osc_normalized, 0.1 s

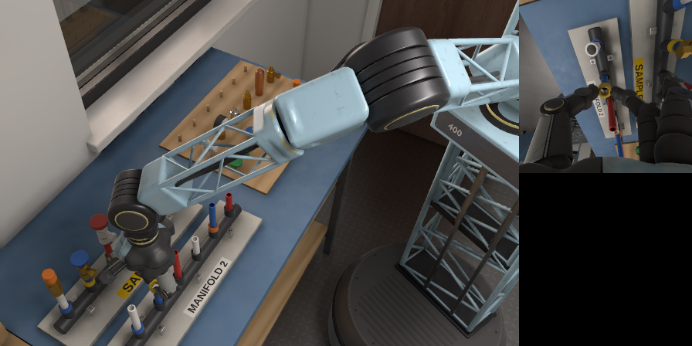R 852 -209 156, 0 -2 -100, 17 -98 2, 18, tips 0 -23 176, 30 99 175, 0 18 178, -30 96 176. Base. Camera 1024 362 1154, -40 -52 -75, -81 59 2

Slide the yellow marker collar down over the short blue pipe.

[-0.002, 0.001, -0.019, 0.000, 0.000, 0.000, 0.95, 0.000, 0.000, 0.000, 0.000, 0.000, 0.000, 0.000, 0.000, 0.000, 0.000, 0.000, 0.000, 0.000, 0.000, 0.000]
